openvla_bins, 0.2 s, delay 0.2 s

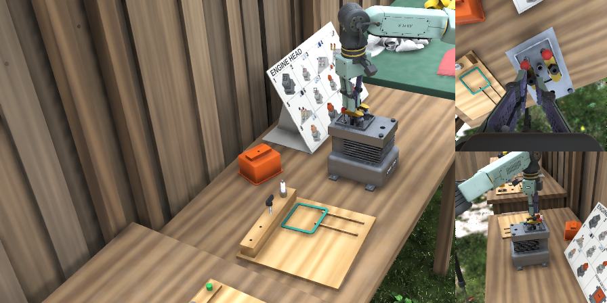R 350 -139 1653, 11 82 56, 87 -35 35, 14. Base. Camera 1088, -11 -82 -56

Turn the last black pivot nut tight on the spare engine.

127 127 128 138 201 178 0 128 128 128
